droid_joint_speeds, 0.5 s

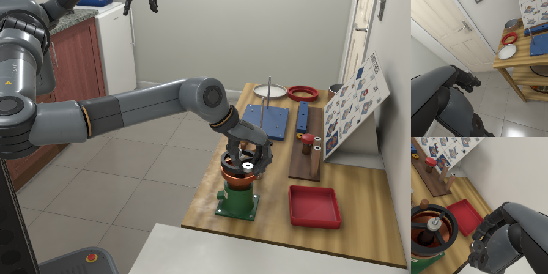R joints -31 74 23 113 59 -54 30, 462 -559 195, 1 1 -100, 96 -29 1, 19, tips 16 28 123, 25 64 124, 6 64 125, -14 59 121. L joints 25 64 1 129 60 -98 40, 524 302 375, 0 0 -100, -100 0 0, 96, tips 17 13 122, 29 -106 123, 6 -107 125, -18 -107 121. Torso joints 753. Camera 27 -1182 705, 40 77 -50, 88 -47 -1

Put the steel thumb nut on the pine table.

[0.25, -0.25, -0.59, -0.34, -0.36, 0.38, -0.03, 0.96, 0.001, 0.006, -0.002, 0.000, -0.003, 0.000, 0.000, -0.003, -0.001, 0.000, 0.000, 0.000, 0.00, 0.00, 0.00, 0.01, 0.00, 0.00, 0.00, 0.00, 0.000, 0.000, 0.000, 0.000, 0.000, 0.000, 0.000, 0.000, 0.000, 0.000, 0.000, 0.000, 0.000]
